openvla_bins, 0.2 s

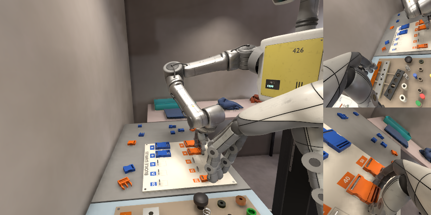R 192 205 826, 3 97 24, -6 -23 97, 41, tips 14 20 134, 27 78 135, 8 78 135, -11 47 60. L 140 103 225, 4 97 24, 74 13 -66, 104, tips 9 10 133, 25 -112 135, 6 -113 135, -11 -113 131. Base. Camera 1224, -4 -97 -23

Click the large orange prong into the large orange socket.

122 129 128 128 128 129 65 128 128 129 128 128 128 128 128 128 128 128 128 129 128 128 128 128 128 255 128 128 128 128 128 128 128 128 128 128 128 128 128 128 128
